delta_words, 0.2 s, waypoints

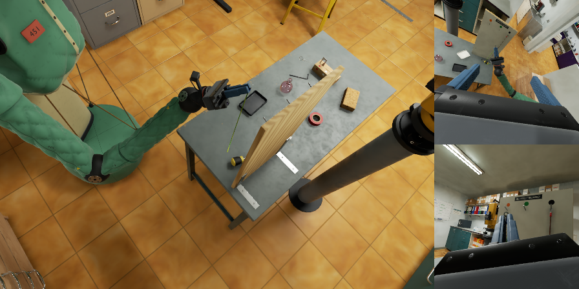R 130 630 454, 79 -59 -16, -42 -33 -85, 5. L -42 309 795, 28 51 -81, -77 -38 -51, 110. Camera 1022, 7 92 40, 100 -7 0

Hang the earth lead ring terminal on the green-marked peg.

R right 17 up 20 near 12 tipaway 3 cw 8 tipleft 4 close 5 L right 0 tipaway 0
